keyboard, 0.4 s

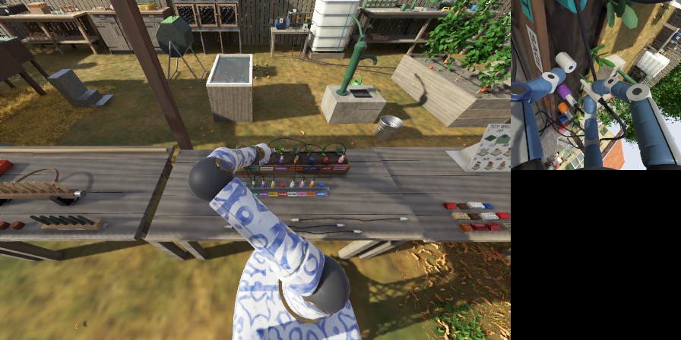R 62 647 648, 31 62 72, 22 -78 58, 35, tips 0 -53 147, 12 -3 141, -11 -3 142. Base. Head 0 51. Camera 825, 0 78 63, 100 0 0

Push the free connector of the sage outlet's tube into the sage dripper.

> d1 f12 w4 x2
